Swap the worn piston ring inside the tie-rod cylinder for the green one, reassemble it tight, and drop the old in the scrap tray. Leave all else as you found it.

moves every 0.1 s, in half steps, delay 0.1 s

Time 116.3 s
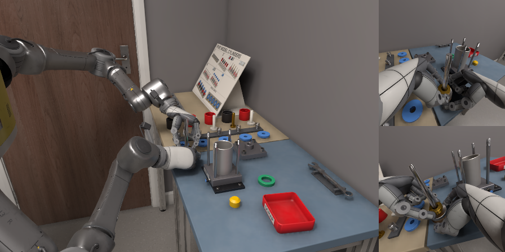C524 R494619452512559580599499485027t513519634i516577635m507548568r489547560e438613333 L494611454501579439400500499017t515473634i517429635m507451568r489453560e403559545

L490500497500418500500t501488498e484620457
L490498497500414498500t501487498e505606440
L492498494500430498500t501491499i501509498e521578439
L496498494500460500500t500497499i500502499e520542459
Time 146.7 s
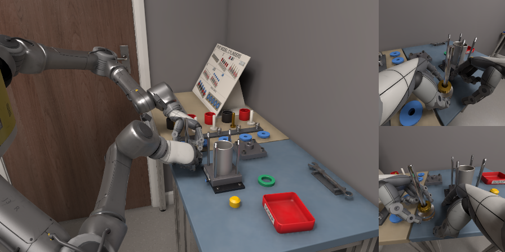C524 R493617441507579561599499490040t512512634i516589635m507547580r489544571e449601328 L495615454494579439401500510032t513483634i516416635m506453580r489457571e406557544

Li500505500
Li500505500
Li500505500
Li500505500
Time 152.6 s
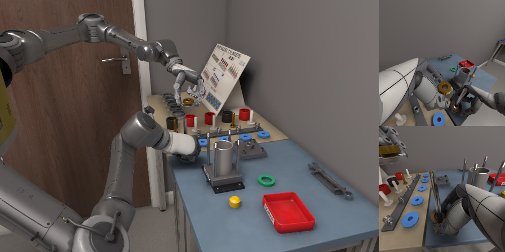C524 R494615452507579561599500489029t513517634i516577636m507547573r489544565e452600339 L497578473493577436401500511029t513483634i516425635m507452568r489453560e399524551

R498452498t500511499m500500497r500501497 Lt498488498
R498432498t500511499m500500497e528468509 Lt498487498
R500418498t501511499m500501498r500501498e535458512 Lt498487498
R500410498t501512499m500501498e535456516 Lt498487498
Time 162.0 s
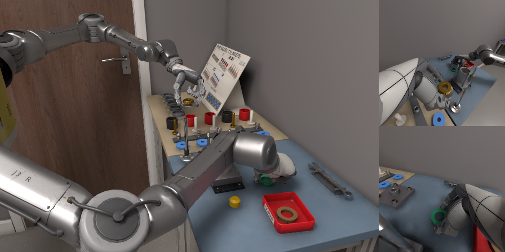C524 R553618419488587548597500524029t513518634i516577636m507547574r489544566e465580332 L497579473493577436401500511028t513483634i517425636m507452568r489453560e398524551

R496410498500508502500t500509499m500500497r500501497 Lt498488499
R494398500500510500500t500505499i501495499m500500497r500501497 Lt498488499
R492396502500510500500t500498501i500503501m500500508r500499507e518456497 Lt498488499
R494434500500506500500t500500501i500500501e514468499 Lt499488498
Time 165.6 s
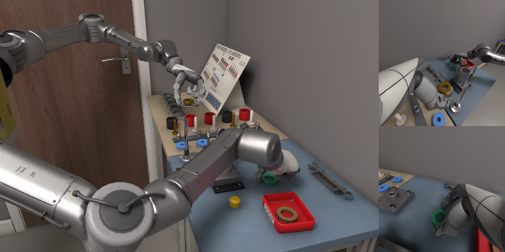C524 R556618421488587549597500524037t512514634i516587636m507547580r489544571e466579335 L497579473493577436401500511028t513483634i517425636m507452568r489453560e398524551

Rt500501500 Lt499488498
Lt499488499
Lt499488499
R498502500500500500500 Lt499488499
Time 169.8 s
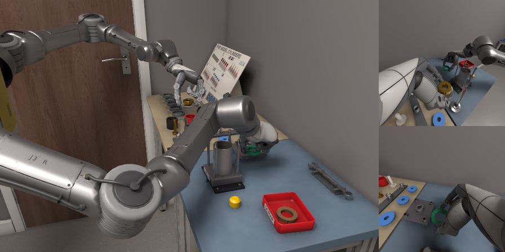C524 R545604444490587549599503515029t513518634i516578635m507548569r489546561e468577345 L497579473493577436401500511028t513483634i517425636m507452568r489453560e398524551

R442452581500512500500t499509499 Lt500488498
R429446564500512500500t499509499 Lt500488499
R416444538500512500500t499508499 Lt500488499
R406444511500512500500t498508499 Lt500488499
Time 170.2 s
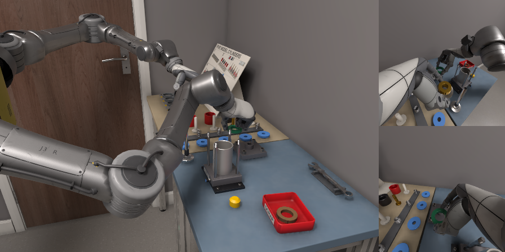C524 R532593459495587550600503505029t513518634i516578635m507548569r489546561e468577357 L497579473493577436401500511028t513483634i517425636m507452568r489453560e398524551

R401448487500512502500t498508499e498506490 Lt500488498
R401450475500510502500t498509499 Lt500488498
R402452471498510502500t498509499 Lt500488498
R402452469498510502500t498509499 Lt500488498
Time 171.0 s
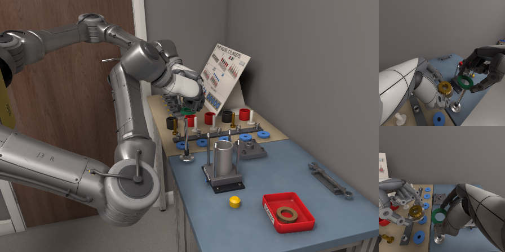C524 R496576453503586551599503489029t513518634i516578636m507548569r489546561e466581356 L497578473493577436401500511028t513483634i517425636m507452568r489453560e398524551

Rt498509499 Lt501488498
R498498498t498509499 Lt501488498
Rt498509499 Lt501488499
R498504496500500502500t498509499 Lt501488499
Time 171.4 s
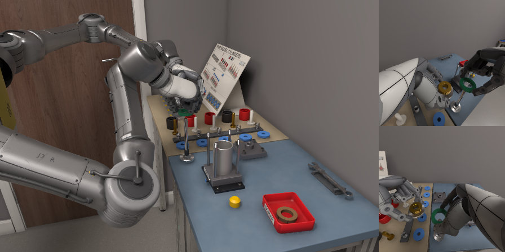C524 R495576452503586550599503489029t513518634i516578636m507548569r489546561e466582356 L497579473493577436401500511028t513483634i517425636m507452568r489453560e399524551

R498524496t498509499 Lt501488499
R498544496502500502500t498509499 Lt501488498
R498562496t498509498 Lt501488498
R498574496t498509498e477538477 Lt501488498
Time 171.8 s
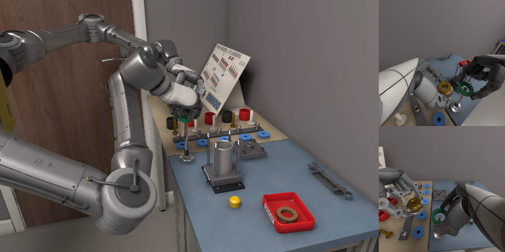C524 R494583452501586551599505489029t513517634i516577636m507548569r489546561e464585355 L497579473493577436401500511028t513483634i517425636m507452568r489453560e399524551

R498576498t498509499e477536477 Lt501488499
R498576498t497509499e475536479 Lt501488499
R498578498t497509499e473536481 Lt501488499
R500572496t497509499e473534483 Lt501488498
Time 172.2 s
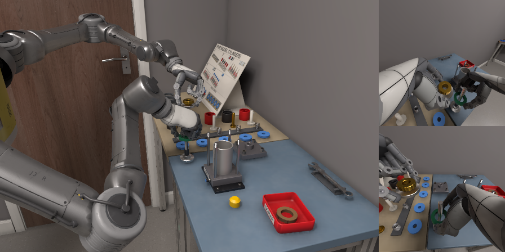C524 R494600452501586551599505489029t513517634i516577636m507548569r489546561e459593350 L497579473493577436401500511028t513483634i517425636m507452568r489453560e398524551

R498556496t497509499e479526487 Lt501488498
R498540498t497509499e486518491 Lt501488498
R498520498t497509499e492508496 Lt501488499
Rt497509499
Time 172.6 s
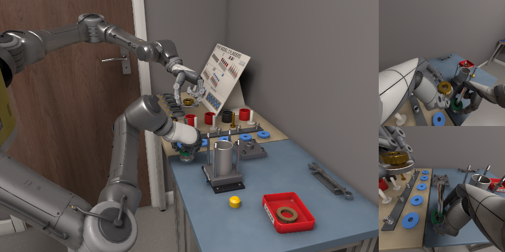C524 R494612452501586551599505489029t513517634i516577636m507548569r489546561e454599347 L497579473493577436401500511028t513483634i517425636m507452568r489453560e398524551

Rt497509499
Rt497509499
Rt497509498
R500500498498500500500t497509498
R498502498t497509498
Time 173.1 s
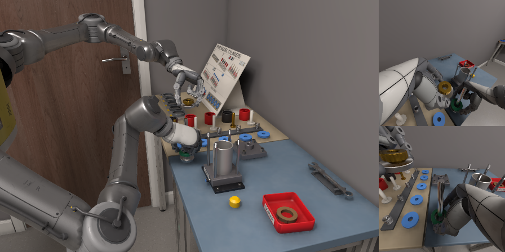C524 R494612452501586551599505489029t513517634i516577636m507548569r489546561e454599347 L497579473493577436401500511028t513483634i517425636m507452568r489453560e399524551

R498508498498500500500t497509499
R498512498t497509499
R498514498t497509499
R498512498t498506499i501495499
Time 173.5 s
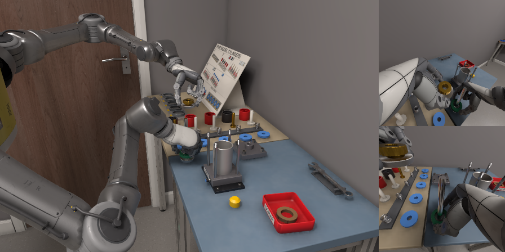C524 R494614452501587549599505489029t513517634i516577636m507548569r489546561e454599347 L497579473493577436401500511028t513483634i517425636m507452568r489453560e399524551

Rt499501500i500499500
Rt500499500i500501500
hold
Rt500499500i500501500
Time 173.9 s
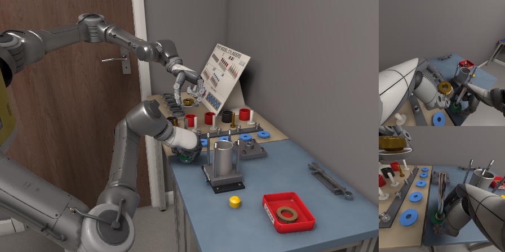C524 R494616452501587549599505489031t513516634i516578636m507548569r489546561e453600347 L497579473493577436401500511028t513483634i517425636m507452568r489453560e399524551

Rt500499500i500501500
Rt499496500i500504500
Rt499494500i500509500m500499504r500499504
Rt499494500i500510500m500499507r500498506
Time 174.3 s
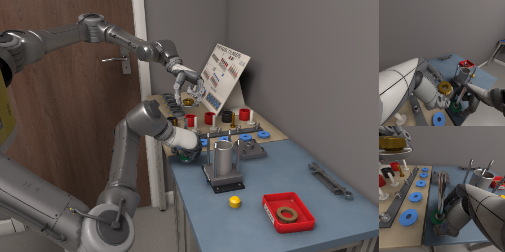C524 R494616452501587549599505489033t513515634i516580636m507548569r489546561e453600347 L497579473493577436401500511028t513483634i517425636m507452568r489453560e399524551

Rt500497500m500498508r500497507
Rt500501500m500500507r500499506
Rr500500504
R498498496502500500500t500502500m500501503r500500503
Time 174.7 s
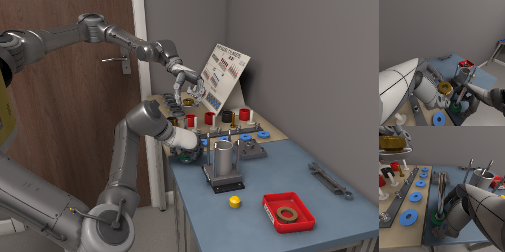C524 R494616452501587549599505489042t512510634i516590636m507546577r489543568e453600347 L497579473493577436401500511028t513483634i517425636m507452568r489453560e399524551

R495500486510502498500
R495502476520502495500 L498498490
R492502466530504493500 L495498472
R492502460536506490500e447542433 L494500450
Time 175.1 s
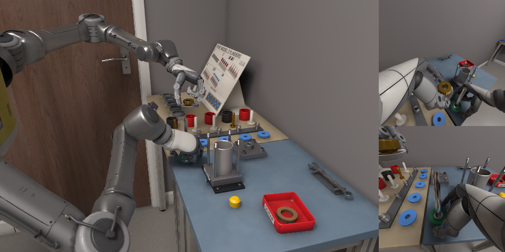C524 R494616450503583556599504488041t512512634i516590636m507547580r489543571e450603343 L497579472493577436401500511028t513483634i517425636m507452568r489453560e399524550

R490504458538506490500 L491502430
R490504462536504490500 L488502424
R493504470530504493500 L489502436
R495502480520502495500 L492500456
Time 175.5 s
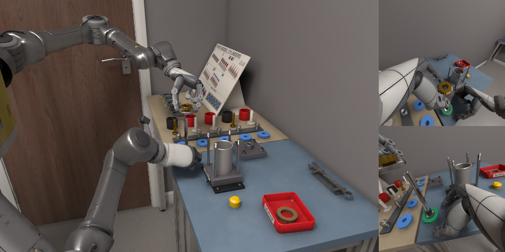C524 R493616443511566574599501485041t512512634i516590636m507547580r489543571e437612329 L495579459493577437401500511028t513483634i517425636m507452568r489453560e404526548

R498502490510502498500 L495500480
L498500494
hold
hold
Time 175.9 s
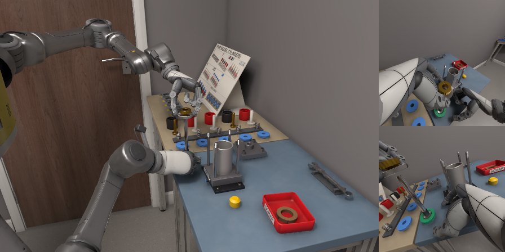C524 R492617441513559580599500484041t512512634i516590636m507547580r489543571e431616326 L495580454493577436401500510028t513483634i517425636m507452568r489453560e406529547

L498500498502500498500
L498504498504500498500
L498510498
L498518498502500500500
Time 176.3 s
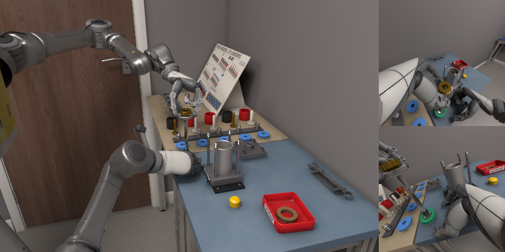C524 R492617441513559580599500484041t512512634i516590636m507547580r489543571e431616326 L495580454494578437401501511028t513483634i517425636m507452568r489453560e406530547

L498526498
L498532498
L498548500
L498564500e508544494
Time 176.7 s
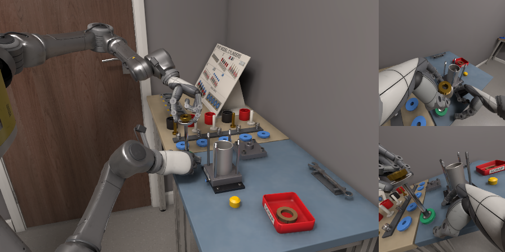C524 R492617441513559580599500484041t512512634i516590636m507547580r489543571e431616326 L495586454494578438401500511028t513483634i517425636m507452568r489453560e406534547

L498572498e506550494
L496572498
L496564498
L498548500
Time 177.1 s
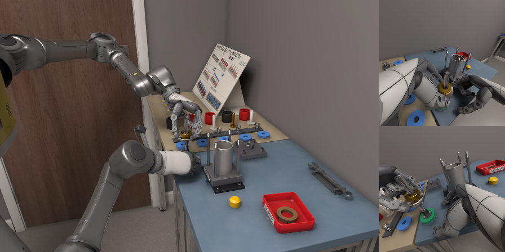C524 R492617441513559580599500484041t512512634i516590636m507547580r489543571e431616326 L495602454493578438401500511028t513483634i517425636m507452568r489453560e407545546

L498526500
hold
hold
L498500498500500498500
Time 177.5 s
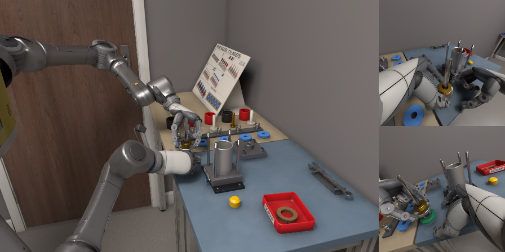C524 R492617441513559580599500484041t512512634i516590636m507547580r489543571e431616326 L495608454494578438401501511028t513483634i517425636m507452568r489453560e407550545

L498502498
L498508498
L500512498
L500514500
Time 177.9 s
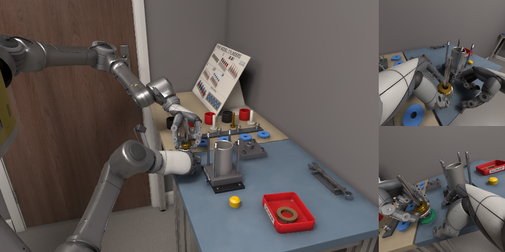C524 R492617441513559580599500484041t512512634i516590636m507547580r489543571e431616326 L494610454494578438401501511028t513483634i517425636m507452568r489453560e406552545

L498514500
L496516498
L498514498t502491499i500509498
L498508498t501497500i500503500
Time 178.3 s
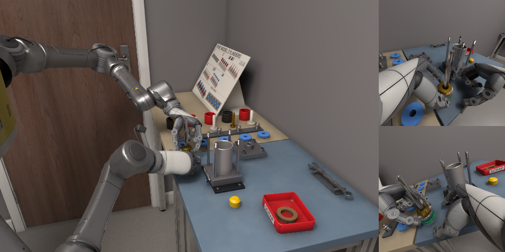C524 R492617441513559580599500484041t512512634i516590636m507547580r489543571e431616326 L495613454494578438401501511028t513483634i517425636m507452568r489453560e406554545

L498502498t500501500i500499500
hold
Lt500501500
Lt500501500i501499500
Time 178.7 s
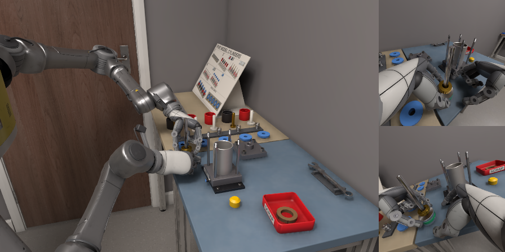C524 R492617441513559580599500484041t512512634i516590636m507547580r489543571e431616326 L495614454494578438401501511031t513484634i517423636m507452568r489453560e406555544

Lt499503500i500497500
Lt499506500i500491500m500501504r500501503
Lt499505500i499490500m500501507r500502506
Lt500502500m500502508r500503507
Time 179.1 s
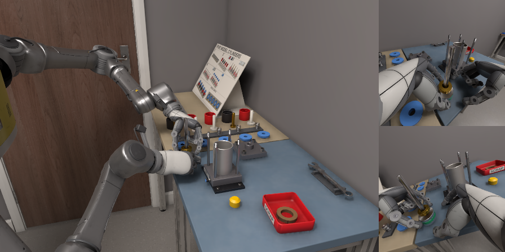C524 R492617441513559580599500484041t512512634i516590636m507547580r489543571e431616326 L495615454494578438401501511037t512488634i517417636m507453570r489454562e406555544

Lt500498500m500500507r500502507
Lm500500505r500501505
L498496498t501497500
L498484498500496498500m500500502
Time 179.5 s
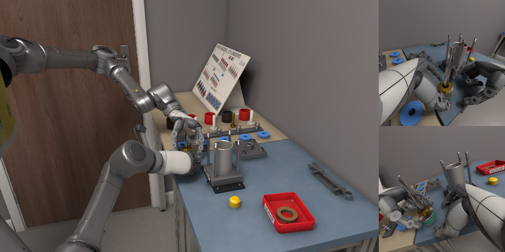C524 R492617441513559580599500484041t512512634i516590636m507547580r489543571e431616326 L495615454494578438401501511039t512488634i517412636m507453579r489457570e406555544

L496472498500492500500t500501500i500501500r500500501
L494478498500480500500t500498500i499505500
R498498502 L494490496500468500500
R499502516 L492498496500464500500i500505500
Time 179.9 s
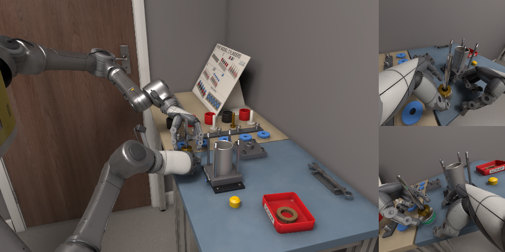C524 R492617441513559580599500484041t512512634i516590636m507547580r489543571e431616326 L494611454501578438400501500036t512487634i516415636m507453580r489457571e404559545

R502506532500498500500 L494498498500462500500t500498500e485560485
R504506538 L494500496500462500500t500498500
R504506534e512500531 L494498496500462500500t500498500
R501504528e509500528 L492498494500462500500t501497500
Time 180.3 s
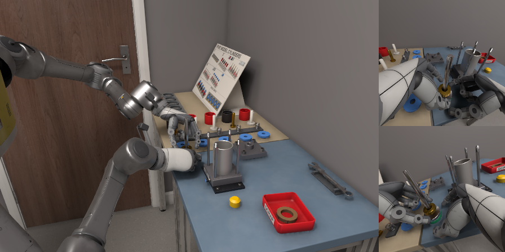C524 R493618447512559580599500485041t512512634i516590636m507547580r489543571e432616331 L494610454518578441404501472032t513484634i516418636m507453580r489457571e399572543

R501504522e505500524 L494500494500462500500t500499500i500502500
R501502514e503500516 L494500494500462500500t500495499i500507499m500500499r500500499
Re502500506 L494500494502464502500t501498500i500500499m500500501r499500500
L494500494502472502500r499500500
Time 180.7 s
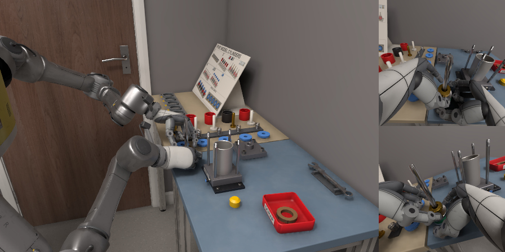C524 R494619452512559580599500485041t512512634i516590636m507547580r489543571e433616336 L493610454534578448416500446027t513481634i517422635m507453579r489457571e400582537

L496500494500480500500i500496500r500500501
L498498496500488500500
hold
hold
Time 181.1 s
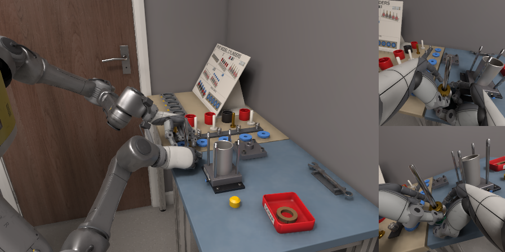C524 R494619452512559580599500485041t512512634i516590636m507547580r489543571e433616336 L493610454540579452423500436028t513480634i517418635m507453581r489457572e402587532

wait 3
R500498500t501503500i500496499
hold
Ri500496500
Rt501502500i500495500
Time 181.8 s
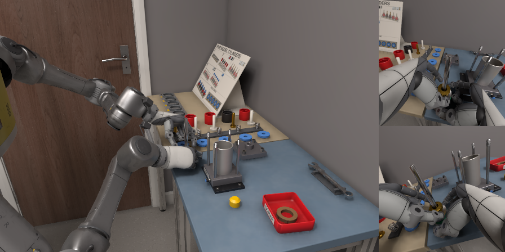C524 R494619452512559580599500485037t513514634i516587635m507547580r489543571e433616336 L493610454540579453423500436028t513480634i517418635m507453581r489457572e402587532

hold
Rt500502500i500495500
Rt501502500i500496500
Ri500496500
